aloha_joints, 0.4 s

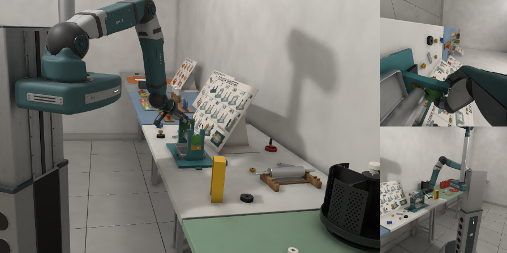R joints -74 64 103 -51 -64, 255 607 981, 68 43 -59, -50 86 5, 18, tips 15 30 124, 21 63 125, 5 64 125. Torso joints 849. Base. Camera 680 -907 1389, -25 93 -26, 96 28 6
[-1.297, 1.116, 1.793, -0.882, -1.118, 0.19, 0.015, 0.030, 0.124, 0.021, 0.063, 0.125, 0.005, 0.064, 0.125, 0.849, 0.000, 0.000, 0.000]

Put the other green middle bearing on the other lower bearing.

[-1.298, 1.151, 1.770, -0.894, -1.118, 0.03, 0.016, 0.046, 0.119, 0.020, 0.051, 0.121, 0.005, 0.057, 0.122, 0.849, 0.000, 0.000, 0.000]
